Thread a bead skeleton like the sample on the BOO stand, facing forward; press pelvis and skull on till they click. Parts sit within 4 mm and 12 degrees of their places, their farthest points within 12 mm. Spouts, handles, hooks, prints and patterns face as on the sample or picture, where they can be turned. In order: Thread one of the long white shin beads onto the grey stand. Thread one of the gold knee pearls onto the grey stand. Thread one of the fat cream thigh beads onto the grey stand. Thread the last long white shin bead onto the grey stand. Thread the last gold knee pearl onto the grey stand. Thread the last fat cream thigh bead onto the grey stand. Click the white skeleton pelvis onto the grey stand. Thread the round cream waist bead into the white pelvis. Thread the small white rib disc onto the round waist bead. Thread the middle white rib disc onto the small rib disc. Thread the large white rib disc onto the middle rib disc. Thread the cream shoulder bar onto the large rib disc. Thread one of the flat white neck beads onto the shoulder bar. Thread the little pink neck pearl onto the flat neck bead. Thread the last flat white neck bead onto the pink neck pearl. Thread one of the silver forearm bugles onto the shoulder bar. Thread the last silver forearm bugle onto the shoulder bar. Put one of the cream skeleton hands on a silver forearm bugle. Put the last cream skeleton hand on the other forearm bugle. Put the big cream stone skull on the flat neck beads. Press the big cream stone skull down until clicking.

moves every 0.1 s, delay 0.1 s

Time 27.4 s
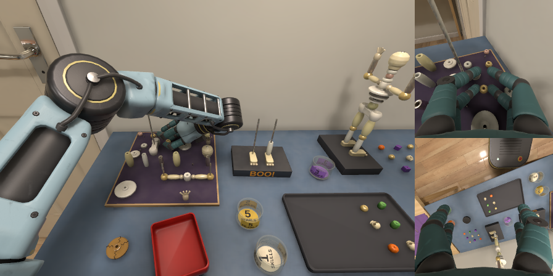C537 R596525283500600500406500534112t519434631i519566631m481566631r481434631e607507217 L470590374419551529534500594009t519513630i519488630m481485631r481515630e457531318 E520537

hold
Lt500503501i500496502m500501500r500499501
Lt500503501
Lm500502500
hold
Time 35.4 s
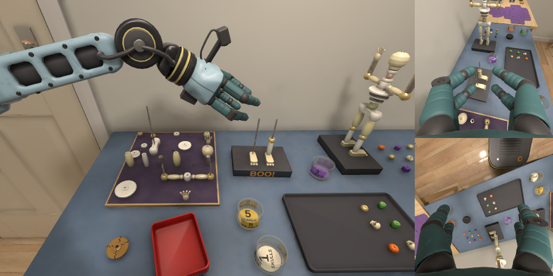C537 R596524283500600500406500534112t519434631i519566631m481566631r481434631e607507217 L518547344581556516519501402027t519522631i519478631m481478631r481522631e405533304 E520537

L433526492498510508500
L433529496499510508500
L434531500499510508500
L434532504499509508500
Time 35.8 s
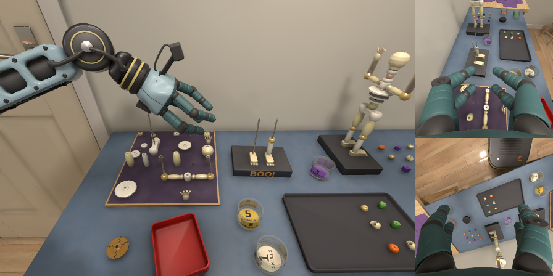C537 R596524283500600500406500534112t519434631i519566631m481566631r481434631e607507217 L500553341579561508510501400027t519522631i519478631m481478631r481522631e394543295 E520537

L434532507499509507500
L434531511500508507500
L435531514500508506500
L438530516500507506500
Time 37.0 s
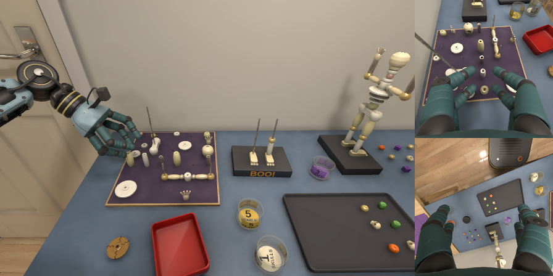C537 R596524283500600500406500534112t519434631i519566631m481566631r481434631e607506217 L453578350570572494491500400027t519522631i519478631m481478631r481522631e386554284 E520537

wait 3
L501499499
hold
hold
L501509498
L501518498499500500500
L500522498
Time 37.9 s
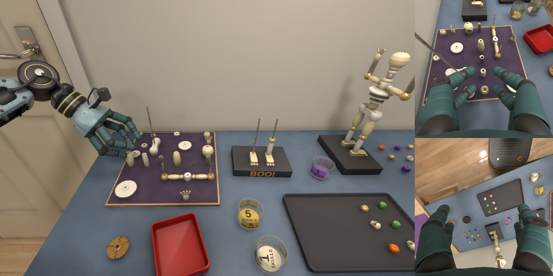C537 R596524283500600500406500534112t519434631i519566631m481566631r481434631e607506217 L453578350569572494492500400027t519522631i519478631m481478631r481522631e386554284 E520537

L500519498
L500512498
L500506499
L500502499
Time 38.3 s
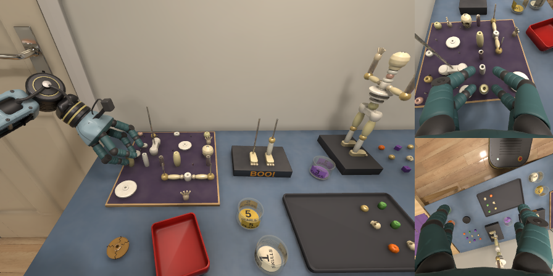C537 R596524283500600500406500534112t519434631i519566631m481566631r481434631e607506217 L453585350569572494492499400027t519522631i519478631m481478631r481522631e385555283 E520537

Lt500496500i500505500m500505500r500495500
hold
L500500499t500496500i500505500m500505500r500495500
Lt500500501i500501500m500501500r500499500
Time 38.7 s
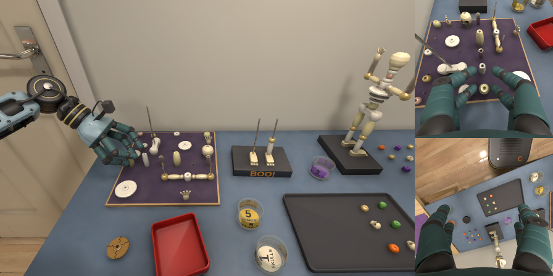C537 R596524283500600500406500534112t519434631i519566631m481566631r481434631e607506217 L453586350569572494492499400022t519519631i519481631m481481631r481519631e385555283 E520537

Lt500497499i500506498m500506498r500494498
Lt500496499i500507498m500507498r500493498
Li500507498
Lt500497499
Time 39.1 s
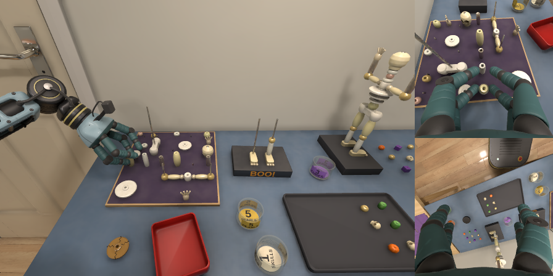C537 R596524283500600500406500534112t519434631i519566631m481566631r481434631e607506217 L453586350569572494492499400013t519516630i519486630m481484631r481516631e385555283 E520537

hold
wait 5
L501498499
L500492499
L501485499
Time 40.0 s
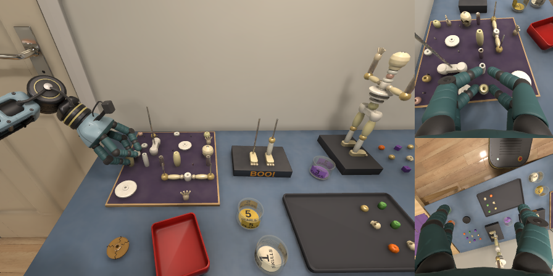C537 R596524283500600500406500534112t519434631i519566631m481566631r481434631e607506217 L453586350569572494492499400007t519513629i519490629m481484631r481516631e385555283 E520537

L504472497
L510462495
L522454490500499500500
L535453486500498500500
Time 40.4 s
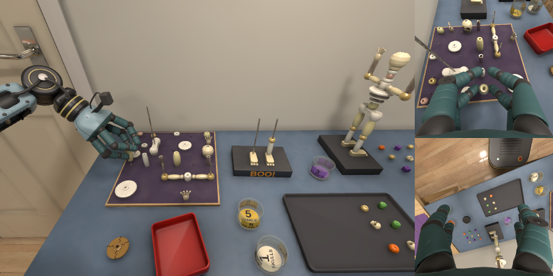C537 R596524283500600500406500534112t519434631i519566631m481566631r481434631e607506217 L453581349569572494492500400007t519513629i519490629m481484631r481516631e386554284 E520537

L548459483500497500500
L556465482500496500500
L562473482500496500500
L564478484500495499500
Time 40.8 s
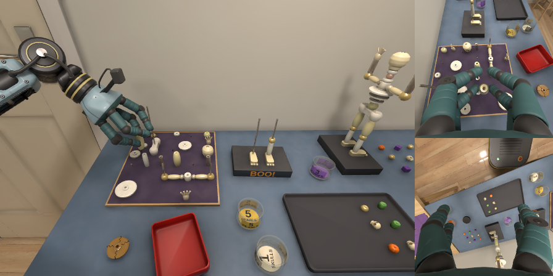C537 R596524283500600500406500534112t519434631i519566631m481566631r481434631e607506217 L467566345569572496495499400007t519513629i519490629m481484631r481516631e388551288 E520537

L566482487500494499500e519479524
L567483490500494499500e525476528
L568483495501493499500e529473529
L568483498501493499500
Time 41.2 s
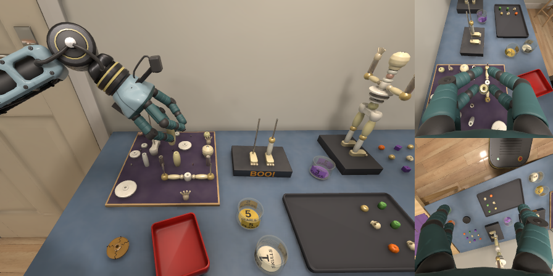C537 R596524283500600500406500534112t519434631i519566631m481566631r481434631e607506217 L485560341569572499500499400007t519513629i519490629m481484631r481516631e394545295 E520537

L568484502501493499500
L568484506500493499500
L568484510500493499500
L567484514501493499500
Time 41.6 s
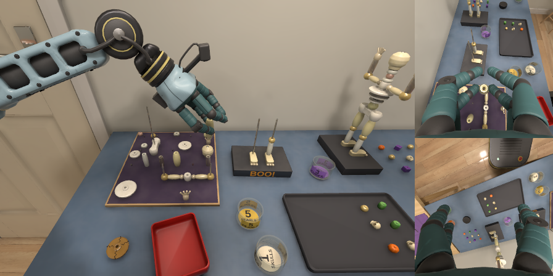C537 R596524283500600500406500534112t519434631i519566631m481566631r481434631e607506217 L509554341569573505508499400007t519513629i519490629m481484631r481516631e406536305 E520537

L566484517501493499500e558475521
L565485520501494499500e560477517
L560487521501495499500
L553490521501496499500
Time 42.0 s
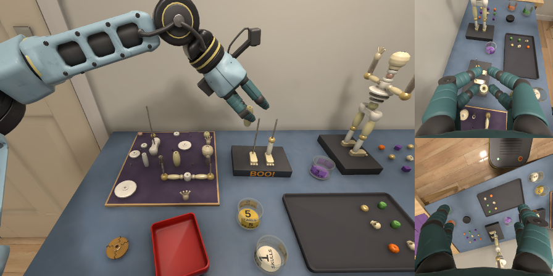C537 R596524283500600500406500534112t519434631i519566631m481566631r481434631e607506217 L530549346568573509514499401007t519513629i519490629m481484631r481516631e424528313 E520537

L540497518
L528503514
L515505509
hold
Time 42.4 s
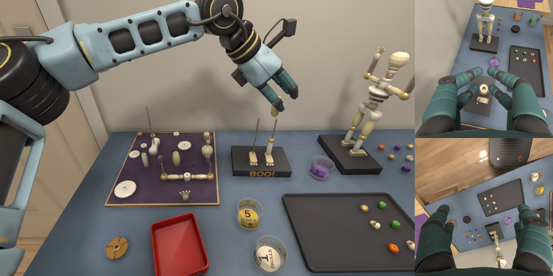C537 R596525283500600500406500534112t519434631i519566631m481566631r481434631e607506217 L544547352568573511517499401007t519513629i519490629m481484631r481516631e438525316 E520537

hold
hold
hold
hold
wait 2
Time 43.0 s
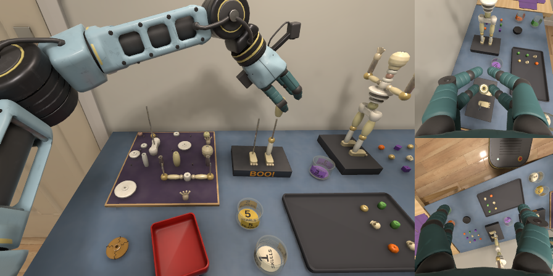C537 R596525283500600500406500534112t519434631i519566631m481566631r481434631e607506217 L546548353568572512518500402007t519513629i519490629m481484631r481516631e440526316 E520537

L498499500
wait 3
L499501498
L499502498
L499504498
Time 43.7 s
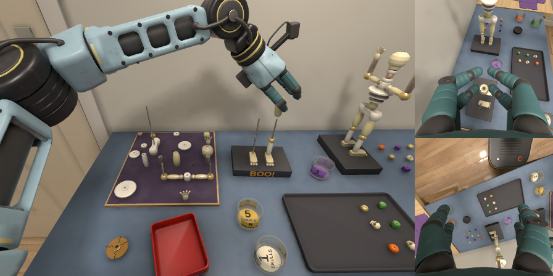C537 R596525283500600500406500534112t519434631i519566631m481566631r481434631e607506217 L546549353568572512518500402007t519513629i519490629m481484631r481516631e440526316 E520537

L499506498
L499507498
L499508499
L499513499
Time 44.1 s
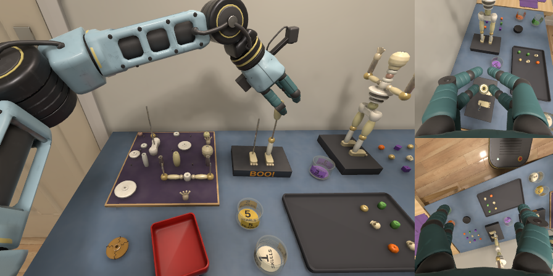C537 R596525283500600500406500534112t519434631i519566631m481566631r481434631e607507217 L546551353568572512518500402007t519513629i519490629m481484631r481516631e440526316 E520537

L499519499
L499527499
L499531499
L499529499
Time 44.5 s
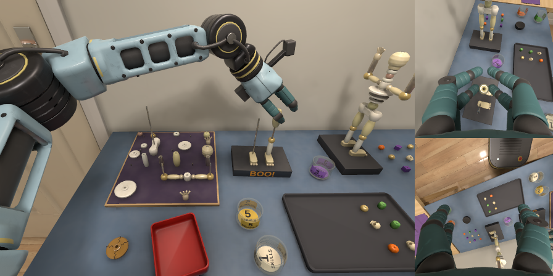C537 R596525283500600500406500534112t519434631i519566631m481566631r481434631e607507217 L546557353568572512518500402007t519513629i519490629m481484631r481516631e438528317 E520537

L499523499
L499514499
hold
hold
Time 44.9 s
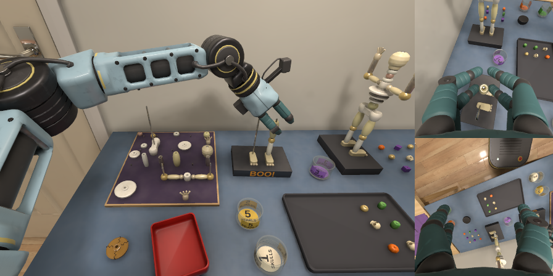C537 R596525283500600500406500534112t519434631i519566631m481566631r481434631e607507217 L546564353568572512518500402007t519513629i519490629m481484631r481516631e437532318 E520537

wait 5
Lt500502501i500497501m500503499r500497499
Lt500506501i500492501m500498500r500502500
L499497499t500508502i500489502m500495501r500505501
L499490499i500490501m500494500r500506500
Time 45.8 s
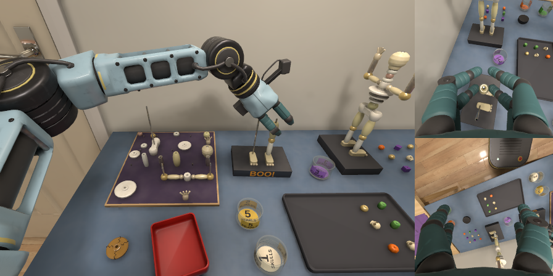C537 R596525283500600500406500534112t519434631i519566631m481566631r481434631e607507217 L546565353568572512518500402011t519515630i519488630m481484631r481516631e437532318 E520537

L497481498t500500501i500497501m500499500r500501500
L490468494t500498500e494487494
L480459489e484484490
L465460482501501499500
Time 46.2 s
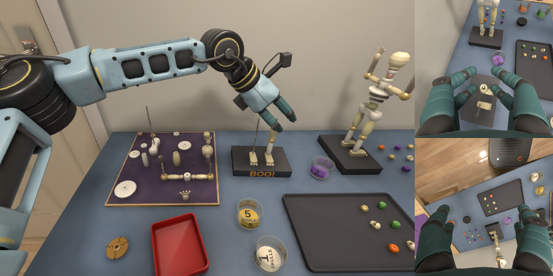C537 R596525283500600500406500534112t519434631i519566631m481566631r481434631e607506217 L545561353568572512518500402023t519520632i519480631m481480631r481520631e437530317 E520537

L451467476501502498500
L440481475501503497500
L433493475500504497500
L431504479500505497500
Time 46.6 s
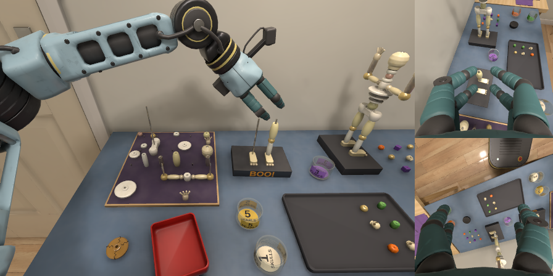C537 R596525283500600500406500534112t519434631i519566631m481566631r481434631e607507217 L535550348569571512517501401021t519518631i519481631m481481631r481519631e424528313 E520537

L430511483500506497500
L429517488500506496500
L429520493500506496500
L429521498500506496500
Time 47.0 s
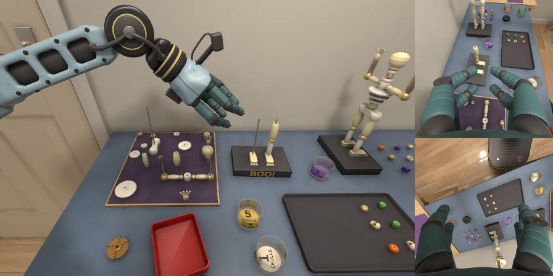C537 R596525283500600500406500534112t519434631i519566631m481566631r481434631e607507217 L511551341573567509512501401021t519518631i519481631m481481631r481519631e404537305 E520537

L429521502500506497500
L430522507499506497500
L431524512499505497500
L434528516500505498500
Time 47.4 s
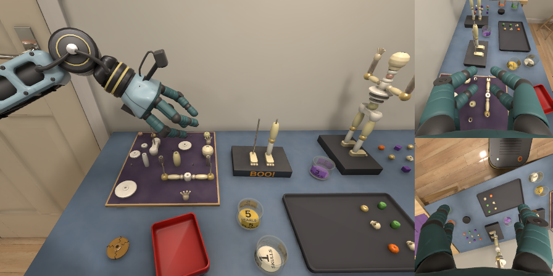C537 R596525283500600500406500534112t519434631i519566631m481566631r481434631e607507217 L491556341577564505506501400021t519518631i519481631m481481631r481519631e391548293 E520537

L439533518500504498500
L449539517
L461542514
L475539510
